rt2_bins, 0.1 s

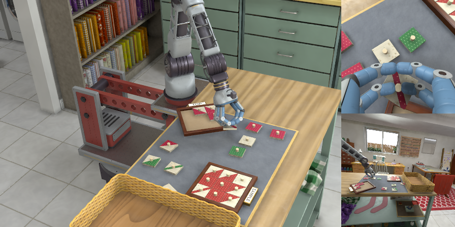R 762 -360 71, 43 -27 -86, -54 -84 0, 0, tips 18 -8 131, 18 5 130, -18 12 130, -18 -12 131. Base. Camera 1344 -1745 1154, -44 70 -56, 87 50 -6

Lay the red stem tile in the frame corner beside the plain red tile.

0 114 137 125 128 128 138 254 128 128 128 128 128 128 128 128 128 128 128 128 128 128 128
